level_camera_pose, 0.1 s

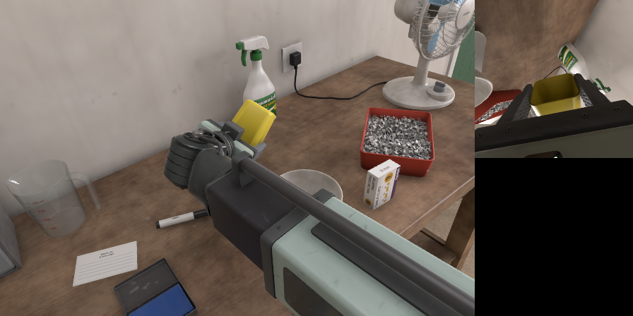R -32 420 624, 28 45 85, -77 -42 48, 74. Camera 1462, -7 60 79, 99 11 0
R492605406528545585423458548074

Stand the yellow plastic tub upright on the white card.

R479603410506541591435432535055
